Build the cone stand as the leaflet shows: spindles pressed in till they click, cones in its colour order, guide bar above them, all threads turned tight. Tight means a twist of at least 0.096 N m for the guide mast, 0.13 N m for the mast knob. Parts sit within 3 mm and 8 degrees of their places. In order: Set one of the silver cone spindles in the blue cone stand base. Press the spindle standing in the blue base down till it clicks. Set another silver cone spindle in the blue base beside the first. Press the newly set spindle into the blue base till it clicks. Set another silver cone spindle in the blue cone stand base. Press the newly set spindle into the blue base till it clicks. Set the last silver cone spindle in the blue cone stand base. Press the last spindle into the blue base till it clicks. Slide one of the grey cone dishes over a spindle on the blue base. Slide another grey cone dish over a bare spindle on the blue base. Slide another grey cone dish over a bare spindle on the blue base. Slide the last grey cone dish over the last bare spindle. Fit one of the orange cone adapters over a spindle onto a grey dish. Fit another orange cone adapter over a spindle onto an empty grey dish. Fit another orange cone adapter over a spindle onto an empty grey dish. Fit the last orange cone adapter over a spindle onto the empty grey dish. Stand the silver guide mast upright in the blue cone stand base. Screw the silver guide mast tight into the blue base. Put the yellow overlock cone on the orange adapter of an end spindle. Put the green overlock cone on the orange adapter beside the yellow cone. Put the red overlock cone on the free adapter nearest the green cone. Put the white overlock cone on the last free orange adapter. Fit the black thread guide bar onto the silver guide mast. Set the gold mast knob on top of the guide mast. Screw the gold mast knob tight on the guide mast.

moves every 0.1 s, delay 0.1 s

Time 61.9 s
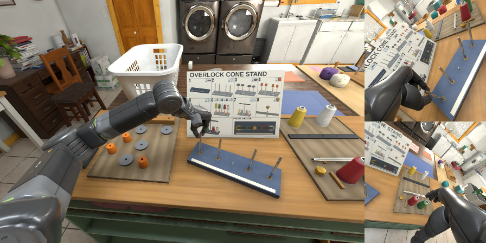C539 R616556292500600500543500590096t515488623i521606624m504606625r487607622l472604602e631545205 L512601356504600503418505443002t515468625i516446626m506455563r490457556l478458551e418580323 E525535

Lt500508500i498490500m500501504r500502504l500501503
Li499489500
Lt500503500i499491499m500501508r500502507l501502506
Lt500498500l500501503
Lt500496500i500499500m500499504r500500504l500500503
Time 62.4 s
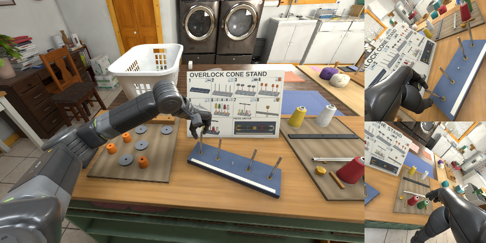C539 R616556292500600500543500590096t515488623i521606624m504606625r487607622l472604602e631545205 L512601356504600503418505443014t515475625i515435626m506457569r490460562l478460556e418580323 E525535

Lm500500502r500500502l500500502
L500500498i500501500m500500502r500500502
L500501496499500501500m500500502r500500502
L500502495m500500502l501500501
L499502495499500502500
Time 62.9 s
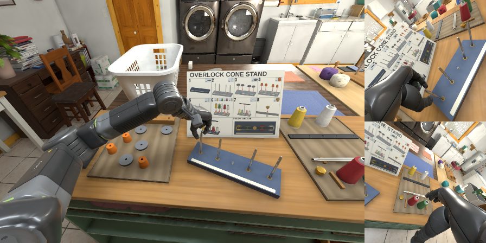C539 R616556292500600500543500590096t515488623i521606624m504606625r487607622l472604602e631545205 L513602355504600503418505443011t515472625i515435626m506457573r490460565l478460558e419580323 E525535

L499502494499500502500
L500502494498500502500l500501501
L501503495
L500503497499500501500
L499504498
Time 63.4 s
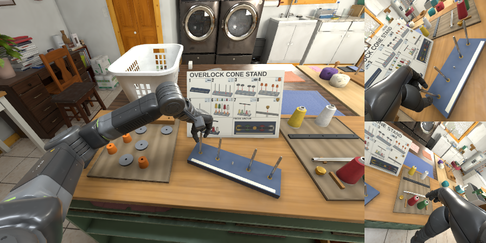C539 R616556292500600500543500590096t515488623i521606624m504606625r487607622l472604602e631545205 L513603353501600500418501443011t515472625i515435626m506457574r490460566l479461560e420581324 E525535

L499504499
L499505499
L499506499
L499507499
L499509500
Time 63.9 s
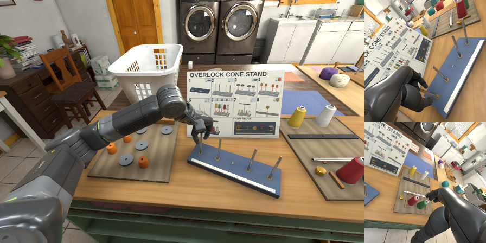C539 R616556292500600500543500590096t515488623i521606624m504606625r487607622l472604602e631545205 L513605352501600501418501443011t515472625i515435626m507457572r490460566l479461560e420582324 E525535

L498511500m499499503
L498513500
L498513499
Lm500499505
Lm500499506
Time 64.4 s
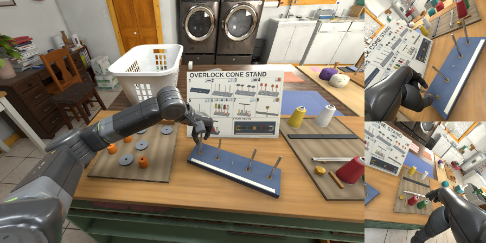C539 R616556292500600500543500590096t515488623i521606624m504606625r487607622l472604602e631545205 L513606353501600502418502443011t515472625i515436626m506456569r490460566l479461560e419582324 E525535

hold
Lm500499507
L498503499498500501500m500499508
L498487499499500500500m500499509
L500474500500500500500m499500508
L500467501501500499500m500501503
L500474499m500501499
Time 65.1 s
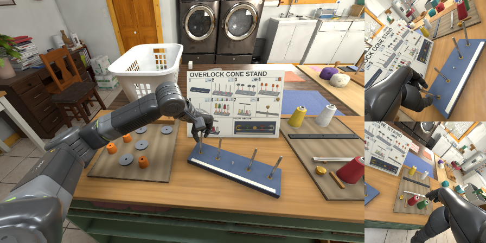C539 R616556292500600500543500590096t515488623i521606624m504606625r487607622l472604602e631545204 L513599352501600502418502443011t515472625i515435626m506456578r490460566l479461560e421579324 E525535

hold
L499496499m500501498
Lm500501498
Lm500500498
Lt500501500i500498500
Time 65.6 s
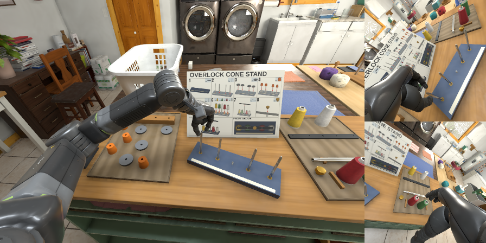C539 R616556292500600500543500590096t515488623i521606624m504606625r487607622l472604602e631545205 L513594352502600502418502443010t515472625i515436626m506457576r490460566l479461560e421578325 E525535

Lt499509502i499488502m500500499
Lt499524502i499473502
Lt500534499i500466498m500500499
Lt501530496i501473495
Li501486496
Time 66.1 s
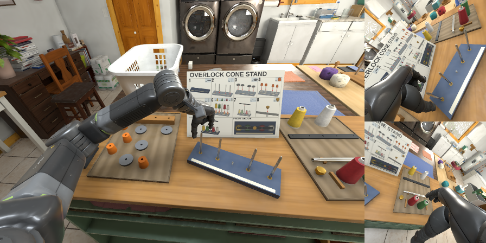C539 R616556292500600500543500590096t515488623i521606624m504606625r487607622l472604602e631545205 L513594352502600502418503443055t515500626i515405627m506457575r490460566l479461560e421578325 E525535

hold
hold
hold
hold
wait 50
L498487500500498500500t500492502i500503501e501491503
